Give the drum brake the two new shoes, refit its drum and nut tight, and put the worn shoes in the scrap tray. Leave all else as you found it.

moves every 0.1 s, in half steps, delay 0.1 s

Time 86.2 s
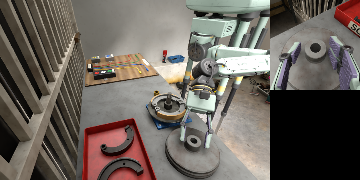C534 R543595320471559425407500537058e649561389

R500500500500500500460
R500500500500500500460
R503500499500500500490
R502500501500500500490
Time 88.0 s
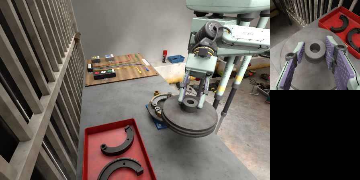C534 R540566337463561430411500546042e650546394

R480454594497510501500e501472513
R479470595497510503500e500478511
R480486594497510503500e497482507
R483512580497510501500e499494502
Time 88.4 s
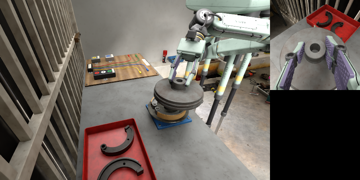C534 R535560356458561432415500553042e650540397

R488536560497508501500e502508496
R494548530e501518492
R498544510499502502500e502518494
R501524503e505512498
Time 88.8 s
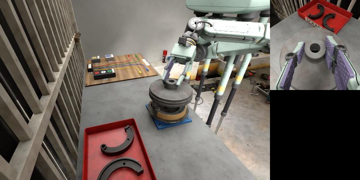C534 R533569367455560434417500556042e650541396

Re504502502
hold
hold
hold
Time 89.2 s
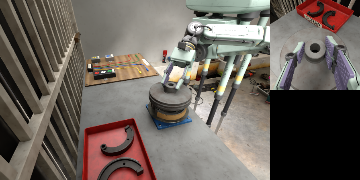C534 R533572367455560434418500557042e650543396

hold
R503492503
R503490503
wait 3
R501506503499500502500
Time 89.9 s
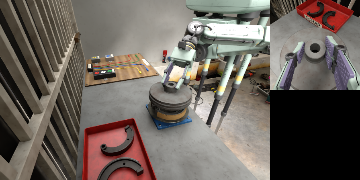C534 R533571367455560434418500557042e650543396

R501518503501500503500
R503530503
R503530503
R503526503
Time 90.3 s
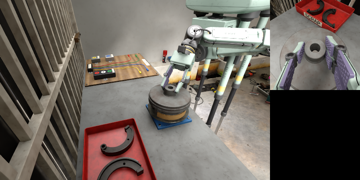C534 R533576366454560435418499557042e651545395

R501522503
R501522503
R503520503
R503508503
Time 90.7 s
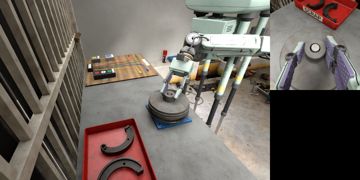C534 R533583367454560435418499557042e650549393

hold
R501492503
hold
R502498501499500502515
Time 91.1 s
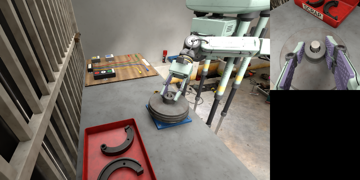C534 R533585367454560435418499557042e650550393

hold
hold
hold
hold
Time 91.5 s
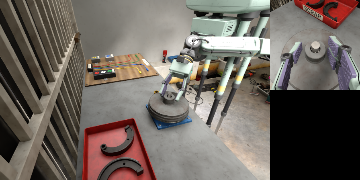C534 R533584367454560434418498557057e651550393

hold
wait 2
R500502500
R498504499
hold
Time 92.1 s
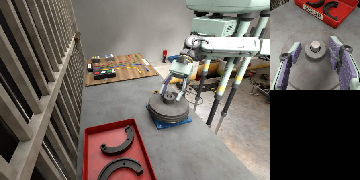C534 R533585367454560435418498557057e651550393

hold
hold
R500474500501500498500e497476507
R501450503503496497487
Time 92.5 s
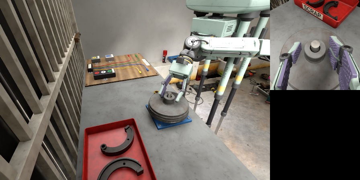C534 R533585367454560435418498557057e651550393

R499446513512490492500
R493456525521484485500e445458481
R490474539527480483500e427472467
R487488551529480484500e419486461
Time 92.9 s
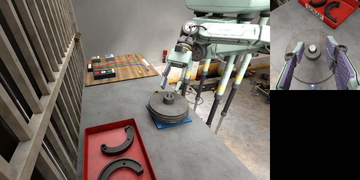C534 R532575369462568437414499551044e645541393

R488500554528480486500e419492466
R487508555530478487500e422486473
R487514555530478487500e431480484
R488518554531478489500
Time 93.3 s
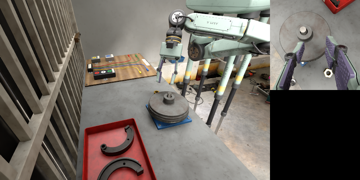C534 R529575382481585451406499535044e628538386

R489524552530480491500
R489528552532480492500
R489532545532480492500
R489534541531480494500
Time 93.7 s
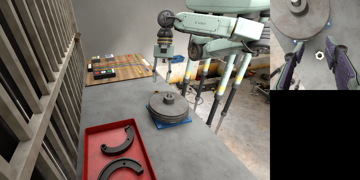C534 R527580393493595469402499520044e617536383

R490542539533478494500
R491544535532480496500
R496544524527482498500
R498538514522484500500
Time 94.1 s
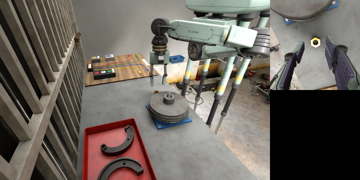C534 R525589401500600491400500505044e611540380

R499522506513490499500
R499506502504498500500
R500500500
hold
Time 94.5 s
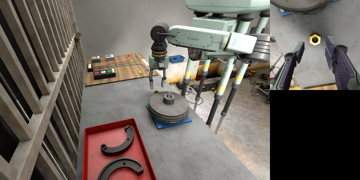C534 R525593402501600499400501499044e611544379

hold
hold
R500528500502502501495
R500554500502504501500
R500558500
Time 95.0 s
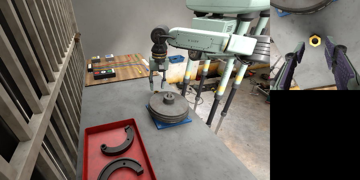C534 R525597402500600500400500500040e611545379

R500544500
R500526500
hold
hold
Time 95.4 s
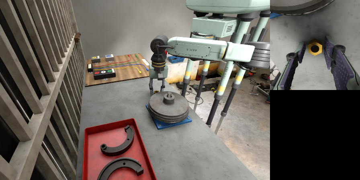C534 R525605402500600500400500501039e612550377

R500498500500500500461
hold
R500500500
hold
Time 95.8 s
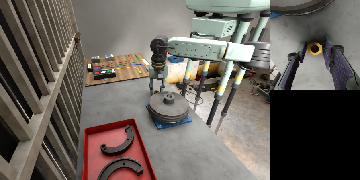C534 R525605402500600500400500501032e612550377

hold
hold
hold
hold
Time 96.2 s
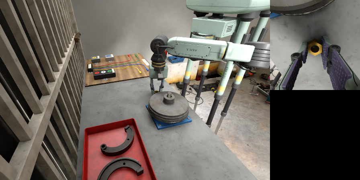C534 R525605402500600500400500501026e612550377

hold
hold
R500478500500492500500e502494501
R501456498500482500500
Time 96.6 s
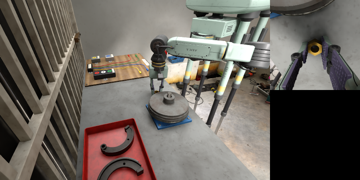C534 R525605402500600500400500500026e612550377

R502442490500474500500
R503442484500468500500
R504442476500464500500
R506446470500464500500
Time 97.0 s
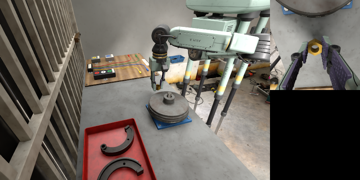C534 R525593400500600500402500480026e613544379

R508450466500466500500
R508454462500466500500
R508458456498466499500
R510464452498466499500
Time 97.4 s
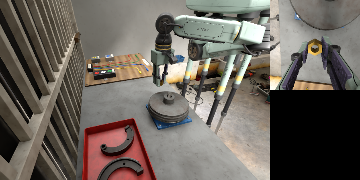C534 R527582392500600500411500455026e616537382

R509468449500466500500
R509470447500466500500e506490507
R510474446500464500500
R511478444500464500500
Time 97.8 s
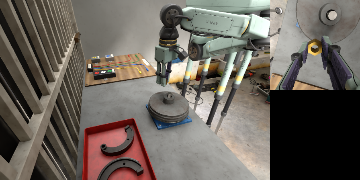C534 R529575381500600500425500434026e617533385

R509484443498466499500
R510492446498468499500e500508496
R509504454498470499500e497526486
R506514466500476500500e501524487
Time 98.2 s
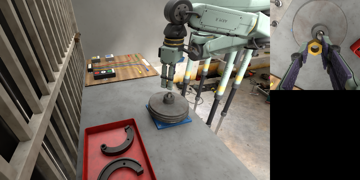C534 R531572369500600500444500417026e618532385

R502512481500486500500e501512494
hold
hold
hold
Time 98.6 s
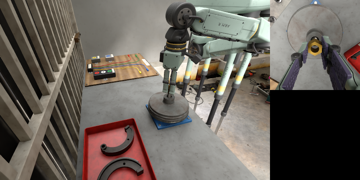C534 R532574366500600500452500412026e617536383

R502510501
R502520501
R502526501
R500524500
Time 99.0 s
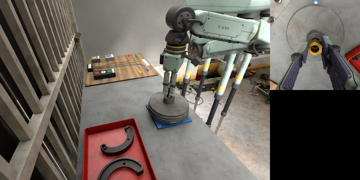C534 R532577366500600500452500412026e618537383

R500514500
hold
hold
R500502500498544499500
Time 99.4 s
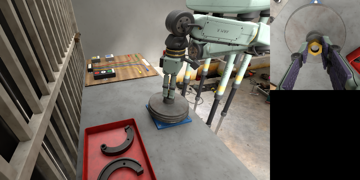C534 R532580366500600500452500412026e619538383

R500502500498590499500
R500502500500608500500
R500502500500608500500
R500502500500610500500e499508497
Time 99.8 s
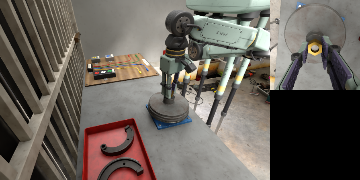C534 R532580366500600500410500456026e618542381

R500502500500610500500
R500502500500608500500e506498502
R500502500500610500500
R500502500500608500500e499508497
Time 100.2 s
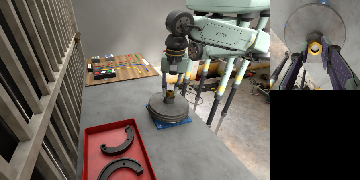C534 R532580366500600500406500535026e618544380

R500502500500610500500e502498501
R500502500500610500500
R500502500500610500500e501494503
R500502500500608500500
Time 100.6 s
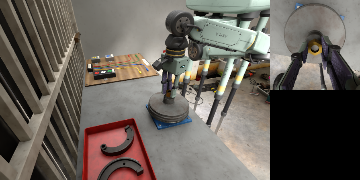C534 R532580366500600500461500592026e617545380

R500502500500608500500e501494503
R500502500500610500500e502496501
R500502500500610500500e498500499
R500502500500608500500e502498501
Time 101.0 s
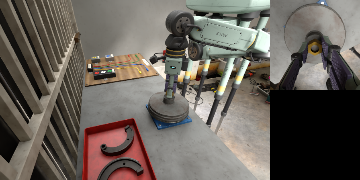C534 R532580366500600500538500592026e618544380

R500502500500610500500
R500502500498608499500e500502500
R500502500500610500500e504500502
R500502500500610500500e500502500
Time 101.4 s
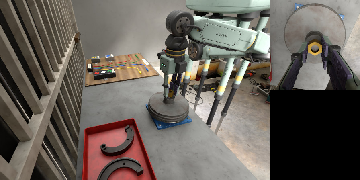C534 R532580366500600500593500537026e618544380

R500502500500610500500e502498501
R500502500500608500500
R500502500498610499500e501494503
R500502500500610500500e501494503
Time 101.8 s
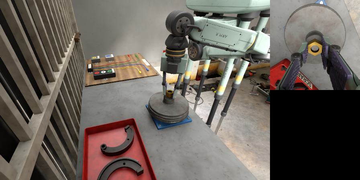C534 R532580366500600500591500458026e618545380

R500502500500602500500
R500502500498564499500
hold
hold
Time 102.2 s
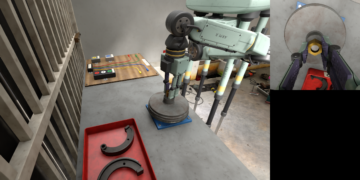C534 R532580366500600500552500414026e617546379

R500502500500500500500
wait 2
R500502500500492500511
R500502500500486500500
R500502500500484500500
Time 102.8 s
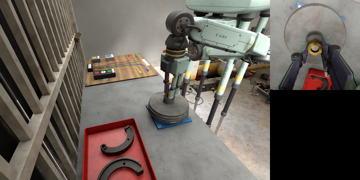C534 R532580366500600500553500415026e617546379

R500500500500478500500
R500500500500444500500
R500500500500408500500
R500498500500392500500
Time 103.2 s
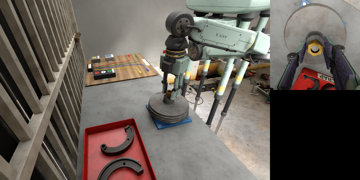C534 R532580366500600500572500430037e618544380

R500500500500390500500e507460518
R500500500500386500500
R500498500500388500500e504478510
R500498500500388500500e503492503
